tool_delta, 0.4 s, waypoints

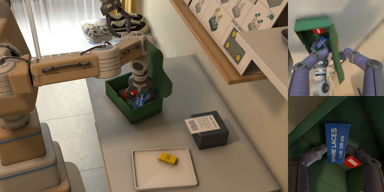R 8 980 1137, 2 98 21, -100 0 10, 34, tips 0 -25 146, 0 26 146. L -67 779 1334, 45 84 -31, 79 -20 58, 30, tips 0 24 146, 0 -23 147. Base. Camera 1873, 2 65 76, 100 -2 0

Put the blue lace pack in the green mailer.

R505500522500500500485t500510497i500485496 L500500500t500500500i500500501 B500500500
